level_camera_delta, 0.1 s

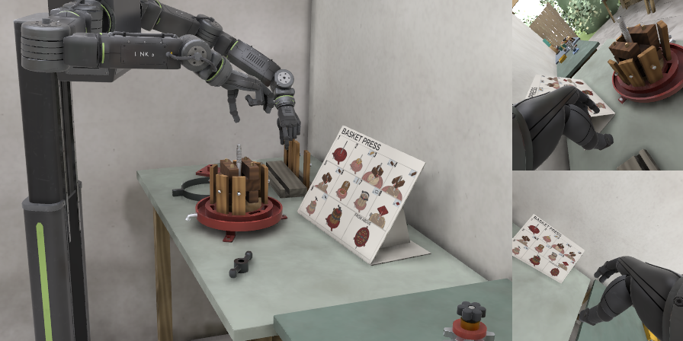R -7 397 1655, 22 96 16, 92 -26 29, 59, tips 12 4 105, 20 75 105, 6 75 106, -9 34 55, -18 33 50. L 94 655 2309, 0 100 -1, -21 1 98, 28, tips 13 -12 105, 13 -66 105, 6 -37 62, -8 -34 56, -18 -32 50. Base. Camera 847, 0 31 95, 100 -1 0

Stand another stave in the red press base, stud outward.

R500500500500500500501t500500500i500500500m500500500r500500499l500500499 L501509501500499500501t500500500i500500500m500500499r500500500l500500499 B500500500
